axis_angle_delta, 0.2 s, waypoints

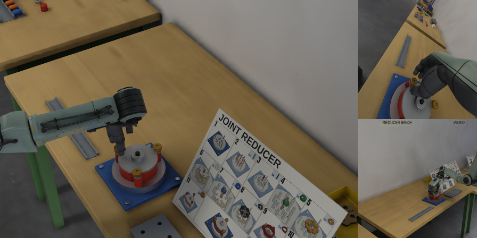R 501 225 925, 1 0 -100, -25 97 0, 35, tips 20 29 149, 31 83 150, 8 83 150, -13 48 80. Base. Camera 616 -888 1975, 4 75 -66, 100 -5 0

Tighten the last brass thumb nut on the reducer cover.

position: -0.1 0.0 -1.0; rotation: -0.23 0.76 0.60 0.6; gripper: 3.2; thumb: 0.0 0.3 0.0; index: 0.0 -0.2 0.0; middle: 0.0 -0.2 0.0; ring: 0.0 0.0 0.0
base: 0.0 0.0 0.0
